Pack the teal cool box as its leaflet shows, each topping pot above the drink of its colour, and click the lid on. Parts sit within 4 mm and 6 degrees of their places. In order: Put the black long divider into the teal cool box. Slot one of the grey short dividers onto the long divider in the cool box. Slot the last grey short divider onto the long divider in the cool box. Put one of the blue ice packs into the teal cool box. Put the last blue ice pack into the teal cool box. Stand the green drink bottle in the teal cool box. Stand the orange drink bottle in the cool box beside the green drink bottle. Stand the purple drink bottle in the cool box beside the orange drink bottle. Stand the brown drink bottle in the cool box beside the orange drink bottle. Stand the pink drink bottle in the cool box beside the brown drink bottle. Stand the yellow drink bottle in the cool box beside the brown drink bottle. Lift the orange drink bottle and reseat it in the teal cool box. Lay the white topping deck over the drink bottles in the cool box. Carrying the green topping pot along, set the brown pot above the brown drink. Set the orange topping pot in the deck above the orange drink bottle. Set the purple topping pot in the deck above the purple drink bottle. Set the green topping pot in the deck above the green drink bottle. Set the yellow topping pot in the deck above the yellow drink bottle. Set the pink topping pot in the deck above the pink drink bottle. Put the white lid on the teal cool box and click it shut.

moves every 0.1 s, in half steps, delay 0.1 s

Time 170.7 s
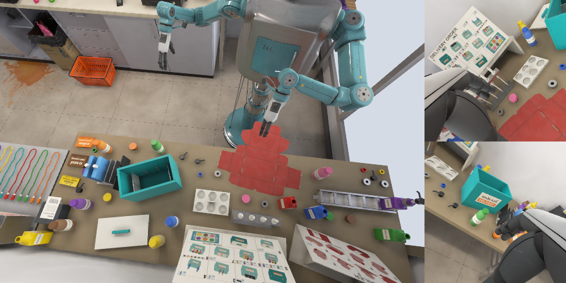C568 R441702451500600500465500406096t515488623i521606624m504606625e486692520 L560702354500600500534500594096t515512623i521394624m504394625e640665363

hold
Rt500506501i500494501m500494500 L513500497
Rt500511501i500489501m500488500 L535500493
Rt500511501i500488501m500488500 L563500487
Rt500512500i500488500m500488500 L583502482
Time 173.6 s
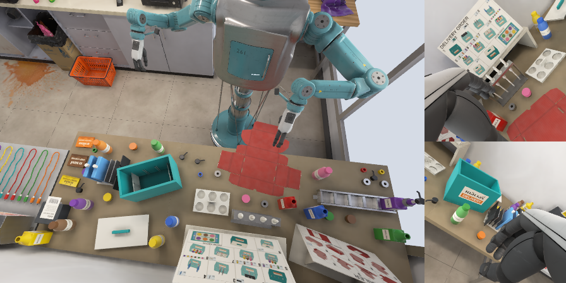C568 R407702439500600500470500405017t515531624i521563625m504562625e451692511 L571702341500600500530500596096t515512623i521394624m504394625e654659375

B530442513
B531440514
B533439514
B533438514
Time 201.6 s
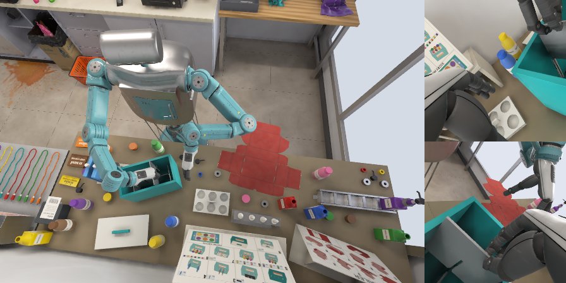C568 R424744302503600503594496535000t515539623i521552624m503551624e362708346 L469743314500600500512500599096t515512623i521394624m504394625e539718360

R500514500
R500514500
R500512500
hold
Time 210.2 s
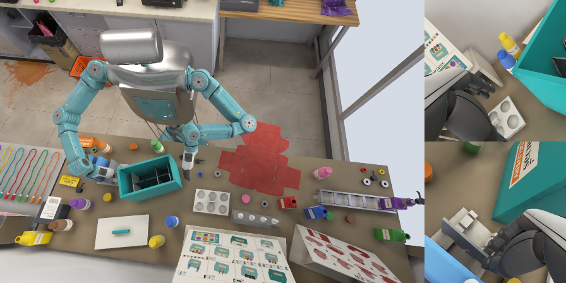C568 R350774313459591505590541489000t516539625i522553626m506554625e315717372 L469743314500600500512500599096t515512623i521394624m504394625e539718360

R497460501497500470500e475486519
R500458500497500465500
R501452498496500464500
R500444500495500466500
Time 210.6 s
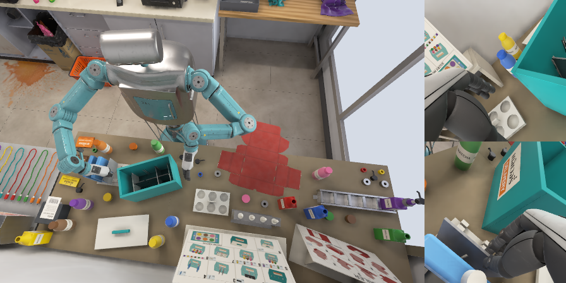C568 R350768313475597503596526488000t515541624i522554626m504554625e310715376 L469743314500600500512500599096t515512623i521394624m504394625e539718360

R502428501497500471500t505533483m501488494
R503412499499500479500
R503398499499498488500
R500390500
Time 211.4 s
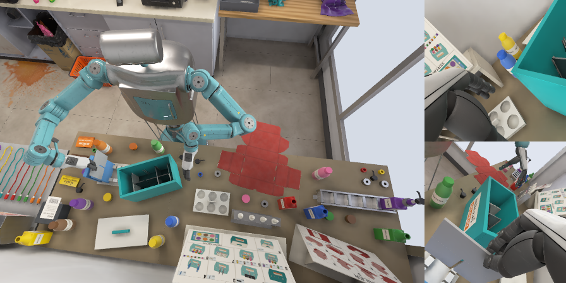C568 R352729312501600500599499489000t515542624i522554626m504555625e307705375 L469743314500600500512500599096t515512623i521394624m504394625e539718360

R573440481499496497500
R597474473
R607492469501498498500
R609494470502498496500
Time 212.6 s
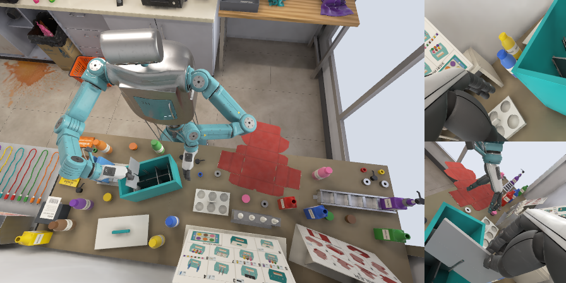C568 R405717297505600501600495494000t514542624i522554626m504555625e339697348 L469743314500600500512500599096t515512623i521394624m504394625e539718360

hold
R500500500
Rm501486492
R498510499499502502500
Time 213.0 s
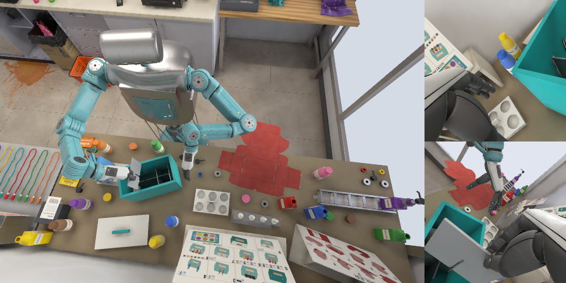C568 R405718297506600500600494494000t514542624i522554626m504555625e340698348 L469743314500600500512500599096t515512623i521394624m504394625e539718360

R499526502502508505500
R499540502502504505500
R502548501501488503500
R504548500500474500500
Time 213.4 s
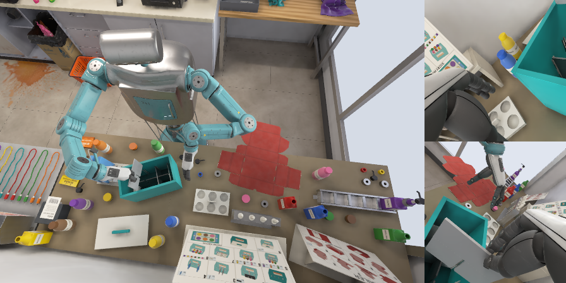C568 R405723297503600500600497491000t514542624i521554626m502555625e339700349 L469743314500600500512500599096t515512623i521394624m504394625e539718360

R508546502500468500500
R508546502500466500500
R506548501500468500500
R505550498499476502500
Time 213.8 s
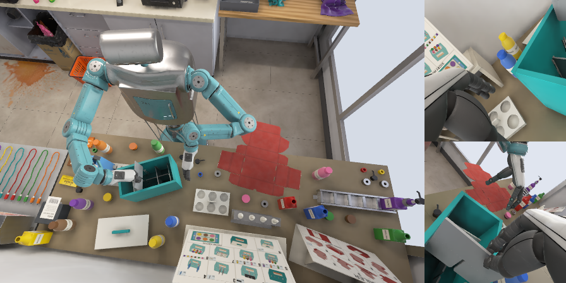C568 R406732297503600501600497509000t514542624i521554626m502555625e344703348 L469743314500600500512500599096t515512623i521394624m504394625e539718360

R503548499499488502500
R500534500
R498516499500500500500t505531484i497473486m503486492
hold
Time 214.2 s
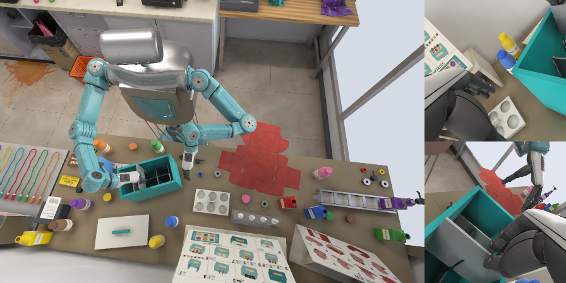C568 R407742298502600501597498523000t514542624i521554626m502555625e348706348 L469743314500600500512500599096t515512623i521394624m504394625e539718360

hold
hold
R500504500500496500500
R500510500500494500500
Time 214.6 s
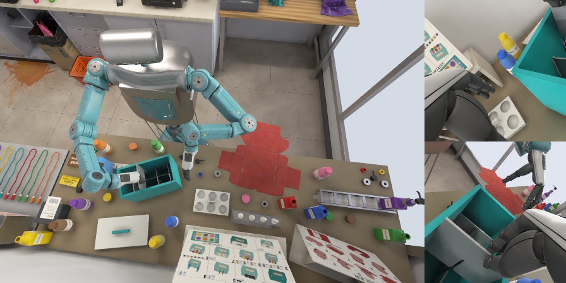C568 R407743297502600501597498524000t514542624i521554626m502555625e348707348 L469743314500600500512500599096t515512623i521394624m504394625e539718360

R500512500
R500512500
R500512500
R502514501
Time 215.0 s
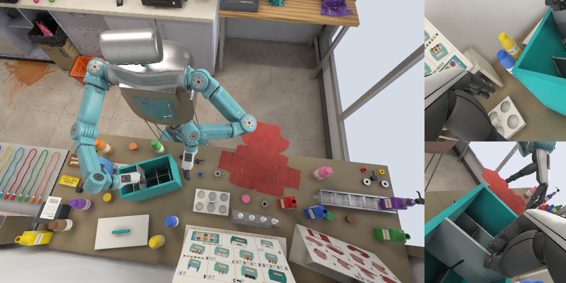C568 R407745297502600501597498526000t514542624i521554626m502555625e349707348 L469743314500600500512500599096t515512623i521394624m504394625e539718360

R502516501
R500516500
hold
hold
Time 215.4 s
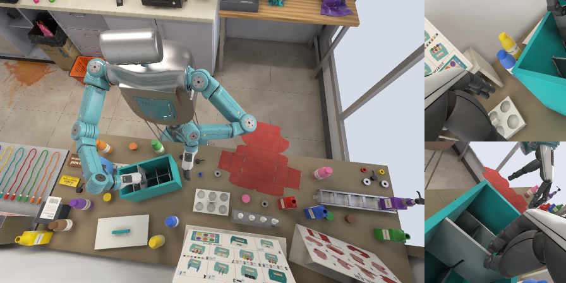C568 R407749298502600501597498526000t514542624i521554626m502555625e349709348 L469743314500600500512500599096t515512623i521394624m504394625e539718360

R500500500
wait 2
R500518500t504531484i497473485m503485491
R500538500
R500554500e503516504
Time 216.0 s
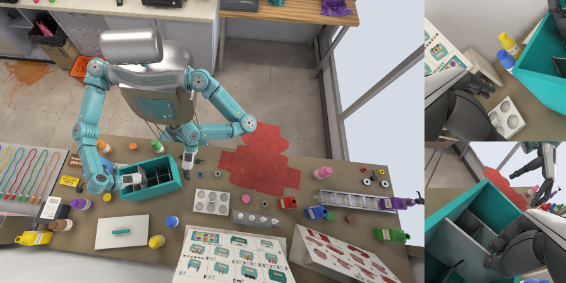C568 R407750298502600501597498526000t514542624i521554626m502555625e349710348 L469743314500600500512500599096t515512623i521394624m504394625e539718360

R500556500
R498558499
R500556500
R500552500499500502500
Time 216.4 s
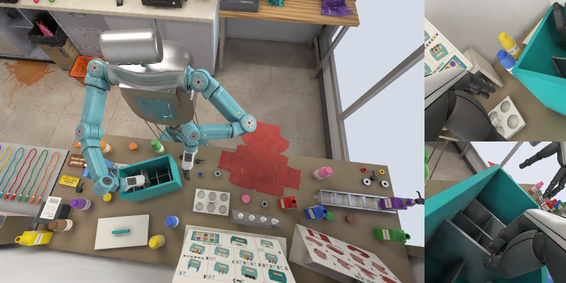C568 R407761298502600501597497526000t514541624i521553626m503555625e351714349 L469743314500600500512500599096t515512623i521394624m504394625e539718360

R500546500
R502536501499500502500
R500526500499500502500
R500514500
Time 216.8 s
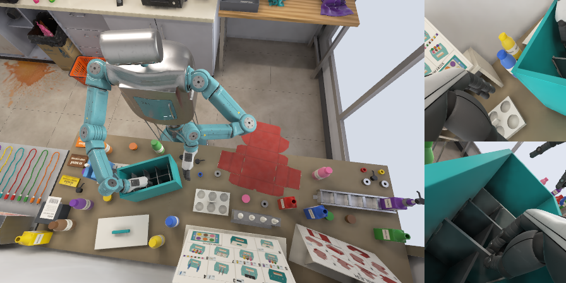C568 R407772298501600501597499526000t514541624i521553626m503555625e353717350 L469743314500600500512500599096t515512623i521394624m504394625e539718360

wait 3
Rt502516494i498486494m501493496
Rt500501500i500499500m500499500
Rt500499500i501501500m500501500
Rt500499500i501501500m500502500
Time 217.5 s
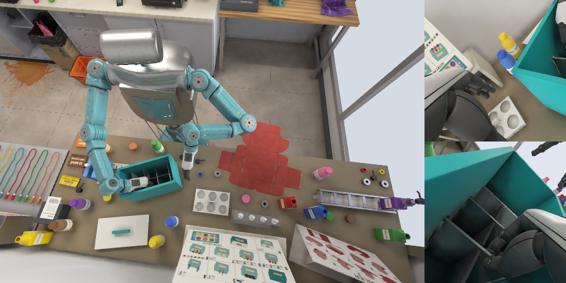C568 R407772298501600501597499526000t514540624i520554626m504555625e354717350 L469743315500600500512500599096t515512623i521394624m504394625e539718360

Rt500499499i500502499m500502499
Rt500498500i500503500m500503500
Rt501493499i500510499m500507500
Rt501493500i500507499m500505500
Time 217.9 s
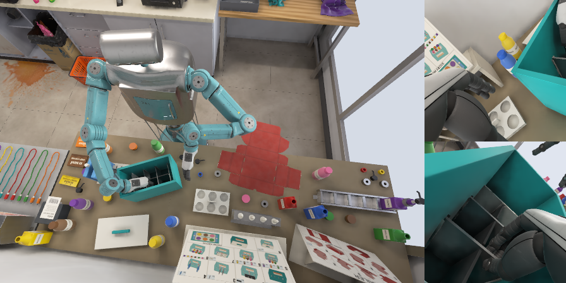C568 R407773298501600501597499526006t514537624i522557626m504558625e354718350 L469743314500600500512500599096t515512623i521394624m504394625e539718360

Ri500504499m500503500
hold
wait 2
Lm500501500
Li498500500m500515500
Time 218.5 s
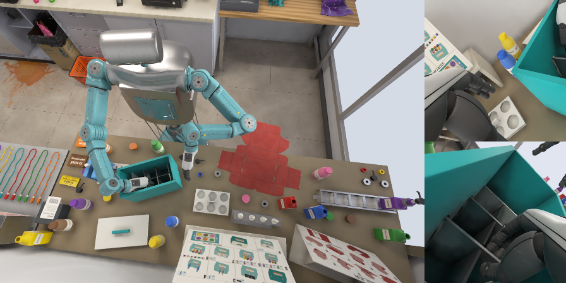C568 R407773298501600501597499526017t515531624i522563625m504562625e354718350 L469743314500600500512500599096t515512623i521394624m504394625e539718360

Li496500500m500547485
Ri500499500 Li495500500m501555465
Lm502541453
Li498500500m502517465
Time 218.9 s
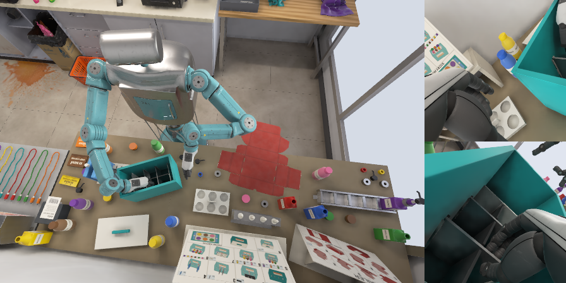C568 R407773298501600501597499526017t515531624i522563625m504562625e354718350 L469743314500600500512500599080t515512623i517394624m504439610e539718360

hold
Lm500501494
hold
R500488500 L500496500500504500500t500495501i500505501
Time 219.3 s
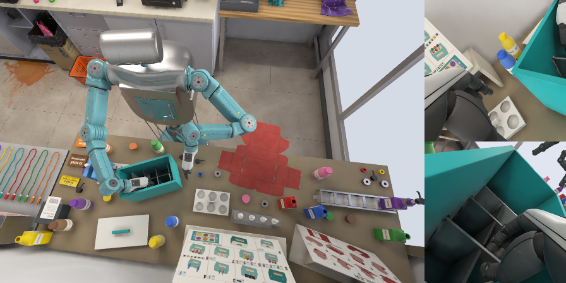C568 R407773298501600501597499526016t515531624i521562625m504562625e354718350 L469743314500600500512500599072t515512623i516395624m506456575e539718360

R500468500 L500490500499512497500t500489501i500511501
R500444500 L496482500499522497500t500488501i500512501
R500424500 L491478500499530497500t500487500i500513500
R500412500 L487480498500534496500t500488500i500513500
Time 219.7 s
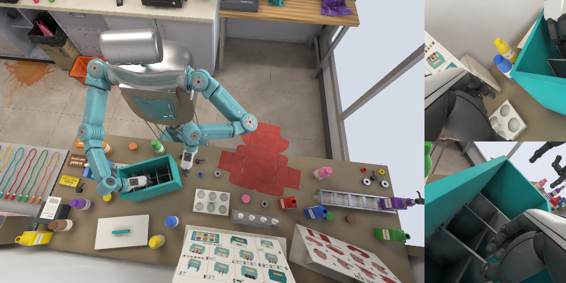C568 R407765298501600501597499526016t515531624i521562625m504562625e352716350 L469741314501600500523500597054t515501624i516407625m506456574e540716360

R500406500 L480486499498536495500t500488500i500513500
R493408501e483456489 L471494499497536496500t500487500i500513500
R483410503e478456491 L467498499497536496500t500488500i500512500
R458430508e462470501 L465500498497536496500t500490500i500510500
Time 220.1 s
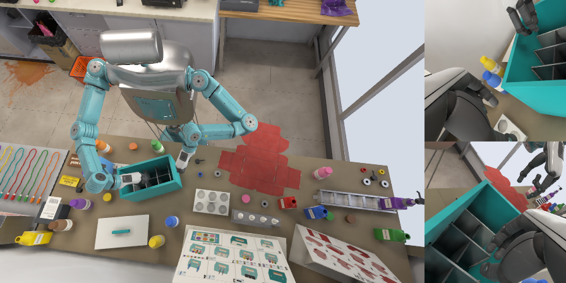C568 R407748298501600501597499526016t515531624i521562625m504562625e349708348 L465738314504600498544500590034t515488624i516421625m506456574e540714359

R427462515e443490516 L465500498499536497500t500492500i500504500
R404486521e428502527 L463498497497538496500t500501500i500502500
R397496522 L465498498497536496500t501490498i501513497m500500498
R397496522 L465500498496536498500t500497500i499502500m501500500
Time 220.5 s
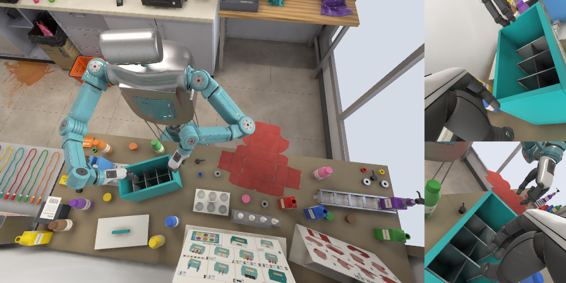C568 R390738301501600500597499526016t515531624i521562625m504562625e337705351 L457738314506600494569500572020t515479624i516430625m506456574e536715355

R398496520 L467500499496536498500t500490498i500508498m500500499
R400496521 L467500499496536498500t499502501i499495502m500500502
R402498520 L467500499496534498500i499496501m500500501
R417498518 L472500497496530498500
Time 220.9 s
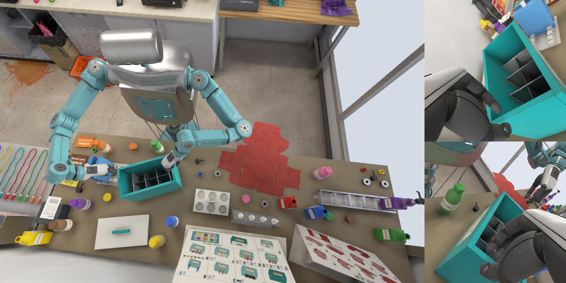C568 R369737306501600500597499526016t515531624i521562625m504562625e324706358 L450738313506599490585500552012t515472624i515435625m506456574e532716352

R437498513 L479500498496524498500i500498500
R462498508 L487500500498514499500
R483500503 L496500500
hold
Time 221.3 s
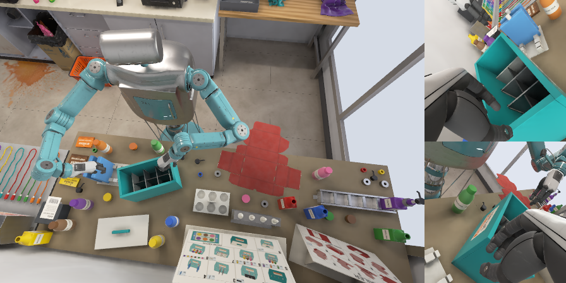C568 R358737308501600501597499526016t515531624i521562625m504562625e317705363 L446738313505599487592500539016t515475625i515431625m506456574e529716349

hold
hold
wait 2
B501499497
B504496487
